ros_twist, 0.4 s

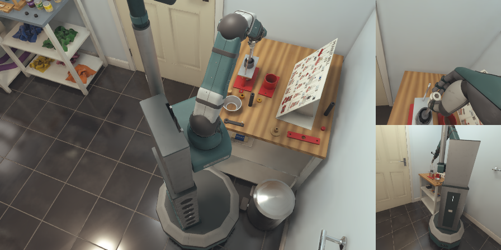R 525 415 1050, -11 33 -94, 97 23 -3, 20, tips 15 28 124, 24 62 126, 6 65 125. Base. Camera -174 -508 2125, 16 49 -86, 92 -40 -6

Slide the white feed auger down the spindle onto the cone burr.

twist: {linear: {x: -0.003, y: -0.004, z: -0.128}, angular: {x: 0.00, y: 0.00, z: 0.00}}
gripper: {position: 0.005}
thumb: {thumb_x: 0.000, thumb_y: 0.000, thumb_z: 0.000}
index: {index_x: 0.000, index_y: 0.000, index_z: 0.000}
middle: {middle_x: 0.000, middle_y: 0.000, middle_z: 0.000}
cmd_vel: {linear: {x: 0.000, y: 0.000}, angular: {z: 0.000}}
